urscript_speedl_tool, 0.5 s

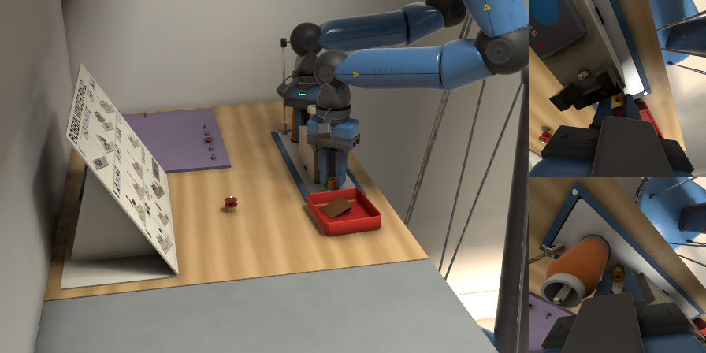R 83 620 1614, 0 100 0, 89 0 -46, 24. L 121 621 1381, 0 100 0, 89 0 -45, 24. Base. Camera 1480, -1 41 91, 100 3 0

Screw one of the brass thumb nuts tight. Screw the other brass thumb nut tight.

speedl(in_tool([0.000, 0.000, -0.002, 0.00, 0.00, -0.93]), a=5) # right
rq_move(148) # right
speedl(in_tool([-0.001, -0.002, -0.001, 0.01, 0.00, -0.93]), a=5) # left
rq_move(148) # left
set_base([0.000, 0.000, 0.000])
